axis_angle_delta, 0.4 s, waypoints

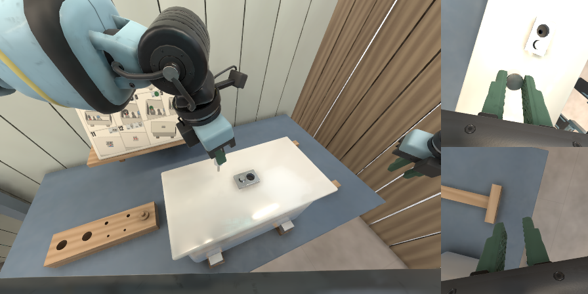R 403 -474 283, 24 -24 -94, -70 -71 1, 21. L 401 1 358, 10 -20 -97, -89 -46 0, 20. Base. Head -1 47. Camera 182 -1 617, 68 -1 -73, -2 -100 0

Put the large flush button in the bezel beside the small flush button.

right position: 0.0 0.0 0.0; rotation: 0.91 -0.33 0.25 0.1
left position: 1.4 -6.7 -1.2; rotation: -0.03 -0.02 -1.00 7.0; gripper: 0.0
base: 0.0 0.0 0.0
head: -0.1 0.0
